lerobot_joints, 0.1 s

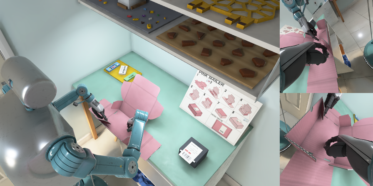R joints 39 17 -39 83 49 -82 -42, 469 -105 827, -5 -22 -97, 22 95 -23, 0, tips 32 78 94, 27 105 123, 5 41 64. L joints 9 15 -11 109 46 -86 -50, 385 146 829, 0 0 -100, -35 94 0, 0, tips 32 -78 94, 30 -110 121, 5 -40 64. Torso joints 349. Base. Camera 4 -687 1962, 46 51 -73, 73 -69 -3
{"right_j1.pos": 38.8, "right_j2.pos": 16.8, "right_j3.pos": -38.9, "right_j4.pos": 82.8, "right_j5.pos": 48.9, "right_j6.pos": -82.4, "right_j7.pos": -41.9, "right_grip.pos": 0, "right_thumb_x.pos": 32.5, "right_thumb_y.pos": 78.4, "right_thumb_z.pos": 94.0, "right_index_x.pos": 27.4, "right_index_y.pos": 104.7, "right_index_z.pos": 123.5, "right_middle_x.pos": 5.1, "right_middle_y.pos": 40.7, "right_middle_z.pos": 64.0, "left_j1.pos": 9.1, "left_j2.pos": 15.1, "left_j3.pos": -10.6, "left_j4.pos": 109.1, "left_j5.pos": 45.6, "left_j6.pos": -86.3, "left_j7.pos": -49.9, "left_grip.pos": 0, "left_thumb_x.pos": 32.3, "left_thumb_y.pos": -78.0, "left_thumb_z.pos": 94.4, "left_index_x.pos": 29.6, "left_index_y.pos": -110.3, "left_index_z.pos": 121.0, "left_middle_x.pos": 5.1, "left_middle_y.pos": -40.0, "left_middle_z.pos": 63.9, "t1.pos": 349.1, "forward.pos": 0.0, "left.pos": 0.0, "turn_left.pos": 0.0}

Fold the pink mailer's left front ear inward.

{"right_j1.pos": 39.1, "right_j2.pos": 16.1, "right_j3.pos": -40.6, "right_j4.pos": 81.2, "right_j5.pos": 47.1, "right_j6.pos": -83.0, "right_j7.pos": -41.4, "right_grip.pos": 0, "right_thumb_x.pos": 32.4, "right_thumb_y.pos": 78.3, "right_thumb_z.pos": 94.2, "right_index_x.pos": 31.4, "right_index_y.pos": 110.3, "right_index_z.pos": 121.4, "right_middle_x.pos": 5.1, "right_middle_y.pos": 40.7, "right_middle_z.pos": 64.0, "left_j1.pos": 8.5, "left_j2.pos": 15.3, "left_j3.pos": -9.2, "left_j4.pos": 108.6, "left_j5.pos": 46.4, "left_j6.pos": -85.0, "left_j7.pos": -50.3, "left_grip.pos": 0, "left_thumb_x.pos": 32.3, "left_thumb_y.pos": -77.7, "left_thumb_z.pos": 94.8, "left_index_x.pos": 30.6, "left_index_y.pos": -110.8, "left_index_z.pos": 120.9, "left_middle_x.pos": 5.1, "left_middle_y.pos": -40.0, "left_middle_z.pos": 63.8, "t1.pos": 348.5, "forward.pos": -0.1, "left.pos": 0.1, "turn_left.pos": 0.0}
